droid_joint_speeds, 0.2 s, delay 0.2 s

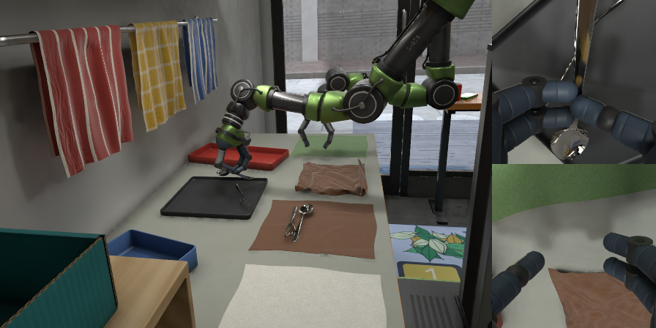R joints -11 -11 118 -10 -68 -164, 450 -154 62, 0 0 -100, -100 8 0, 50, tips 0 -34 145, 12 33 147, -12 33 146. L joints -11 29 69 -35 -80 -119, 666 178 67, -4 0 -100, 64 76 -3, 0, tips 0 6 128, 12 -6 130, -12 -6 130. Torso joints 633. Base. Camera 323 1333 515, 24 -91 -33, -97 -23 -6

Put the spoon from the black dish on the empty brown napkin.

[0.00, 0.00, 0.00, 0.00, 0.00, 0.00, 0.60, 0.000, 0.000, 0.000, 0.000, 0.000, 0.000, 0.000, 0.000, 0.000, -0.12, -0.35, 0.51, 0.14, 0.07, -0.29, 1.00, 0.000, 0.000, 0.000, 0.000, 0.000, 0.000, 0.000, 0.000, 0.000, 0.000, 0.000, 0.000, 0.00]
